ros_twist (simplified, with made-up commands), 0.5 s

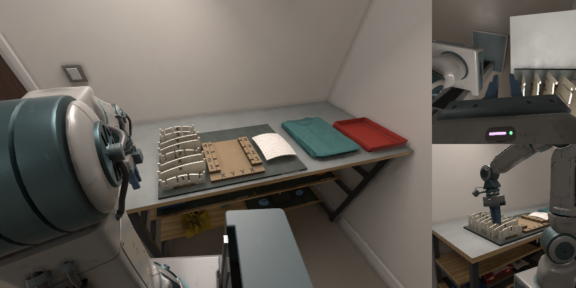R 165 -289 150, -8 13 -99, 22 -96 -15, 22. Base. Head -93 39. Camera -80 64 593, -4 -77 -63, -100 5 0

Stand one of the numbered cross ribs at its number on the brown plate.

twist: {linear: {x: -0.165, y: -0.106, z: -0.028}, angular: {x: -0.32, y: 0.61, z: 0.00}}
gripper: {position: 0.022}
cmd_vel: {linear: {x: 0.000, y: 0.000}, angular: {z: 0.000}}
head: {pan: 0.00, tilt: 0.00}
